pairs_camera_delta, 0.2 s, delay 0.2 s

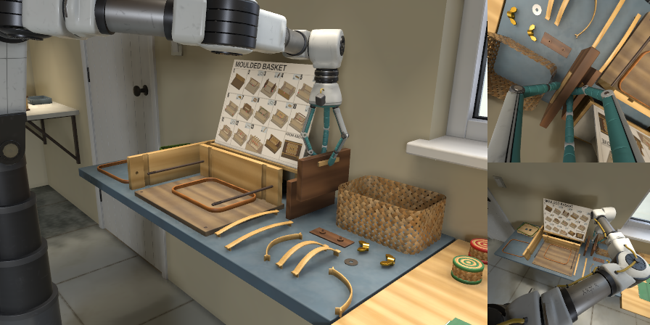R 208 -7 1126, 1 96 29, -66 -21 72, 13, tips 0 -25 198, 2 6 196, -6 6 196. Base. Camera 483, 0 -96 -28

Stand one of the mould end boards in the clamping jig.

position x=-86 y=-55 z=-48 rotation rx=-0.1 ry=-0.2 rz=+0.5 grip=+12 thumb thumb_x=+0 thumb_y=+36 thumb_z=-14 index index_x=-14 index_y=-30 index_z=-14 middle middle_x=+13 middle_y=-23 middle_z=-10 | base forward=+0 left=+0 turn_left=+0.0
